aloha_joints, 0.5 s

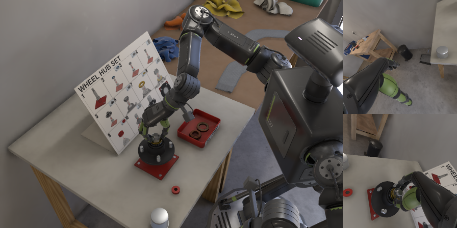R joints 117 35 -108 116 -109 71 -97, 478 -91 145, 0 -1 -100, 100 5 0, 29, tips 15 23 125, 24 68 125, 7 67 125, -10 40 66, -21 39 59. L joints 51 73 -11 122 77 -101 34, 400 362 224, 0 0 -100, -100 0 0, 96, tips 15 12 123, 21 -106 124, 4 -106 125, -13 -107 122, -28 -104 102. Torso joints 336. Base. Camera 539 612 989, -11 -68 -72, -99 16 0
[0.887, 1.270, -0.195, 2.123, 1.350, -1.770, 0.597, 1.00, 0.015, 0.012, 0.123, 0.021, -0.106, 0.124, 0.004, -0.106, 0.125, -0.013, -0.107, 0.122, -0.028, -0.104, 0.102, 2.039, 0.613, -1.885, 2.029, -1.895, 1.246, -1.701, 0.30, 0.015, 0.023, 0.125, 0.024, 0.068, 0.125, 0.007, 0.067, 0.125, -0.010, 0.040, 0.066, -0.021, 0.039, 0.059, 0.336, 0.000, 0.000, 0.000]

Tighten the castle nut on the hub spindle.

[0.875, 1.275, -0.191, 2.125, 1.349, -1.762, 0.596, 1.00, 0.015, 0.012, 0.123, 0.021, -0.106, 0.124, 0.004, -0.106, 0.125, -0.013, -0.107, 0.122, -0.028, -0.104, 0.102, 2.051, 0.578, -1.904, 2.021, -1.893, 1.288, -1.603, 0.10, 0.020, 0.066, 0.106, 0.021, 0.046, 0.118, 0.005, 0.046, 0.115, -0.010, 0.040, 0.062, -0.020, 0.040, 0.055, 0.338, 0.000, 0.000, 0.000]
